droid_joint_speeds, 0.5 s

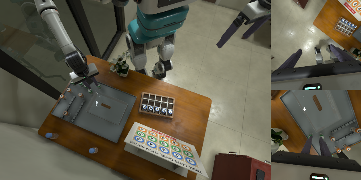R joints 52 109 -78 116 -89 63 1, 255 -522 100, 0 1 -100, 11 -99 -1, 32. L joints 106 32 -74 97 -72 112 -109, 420 133 379, 0 0 -100, 0 -100 0, 128. Torso joints 365. Base. Camera 652 -419 852, -34 15 -93, 38 93 1

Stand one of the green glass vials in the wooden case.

[-0.06, 0.12, -0.23, -0.17, 0.10, -0.27, -0.28, 0.75, 0.00, 0.00, 0.00, 0.00, 0.00, 0.00, 0.00, 0.00, 0.000, 0.000, 0.000, 0.000]
